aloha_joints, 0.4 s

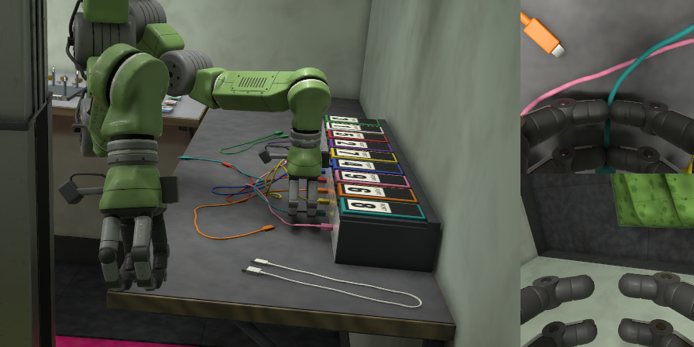R joints 80 -12 45 89 139 121 -21, 163 -661 129, 8 -40 -91, 21 90 -38, 15, tips 18 -16 130, 18 16 130, -18 15 130, -18 -16 130. L joints -41 15 32 52 136 120 81, 466 -129 20, 5 2 -100, 16 99 2, 0, tips 18 8 131, 18 -6 131, -18 -8 131, -18 7 131. Torso joints 743. Base. Camera 190 -1385 523, 14 94 -31, 99 -12 8
[-0.723, 0.257, 0.557, 0.913, 2.380, 2.098, 1.409, 0.00, 0.018, 0.008, 0.131, 0.018, -0.006, 0.131, -0.018, -0.008, 0.131, -0.018, 0.007, 0.131, 1.399, -0.204, 0.787, 1.551, 2.422, 2.116, -0.360, 0.12, 0.018, -0.016, 0.130, 0.018, 0.016, 0.130, -0.018, 0.015, 0.130, -0.018, -0.016, 0.130, 0.743, 0.000, 0.000, 0.000]

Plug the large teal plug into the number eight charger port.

[-0.710, 0.313, 0.523, 0.872, 2.398, 2.068, 1.413, 0.00, 0.018, 0.003, 0.128, 0.018, 0.000, 0.127, -0.018, -0.002, 0.128, -0.018, 0.001, 0.128, 1.398, -0.203, 0.786, 1.550, 2.421, 2.115, -0.358, 0.12, 0.018, -0.016, 0.131, 0.018, 0.015, 0.131, -0.018, 0.015, 0.131, -0.018, -0.016, 0.131, 0.743, 0.000, 0.000, 0.000]
